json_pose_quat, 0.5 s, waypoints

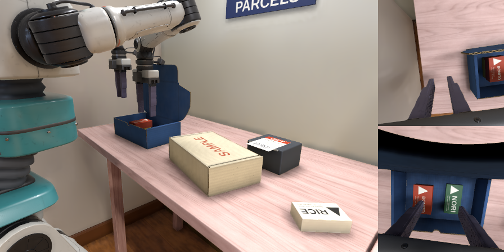R 468 -37 911, 0 1 -100, -27 -96 -1, 81. L 536 189 952, 0 0 -100, -21 -98 0, 30. Base. Camera -207 -701 1110, 80 54 -27, 56 -83 1
{"right": {"position": [0.468, -0.037, 0.911], "rotation": [0.003, -0.991, 0.135, -0.001], "gripper": 0.081}, "left": {"position": [0.536, 0.189, 0.952], "rotation": [0.001, -0.995, 0.104, 0.001], "gripper": 0.030}, "base": [0.000, 0.000, 0.000]}

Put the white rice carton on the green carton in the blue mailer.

{"right": {"position": [0.416, -0.209, 0.911], "rotation": [-0.001, -0.973, 0.230, 0.000]}}
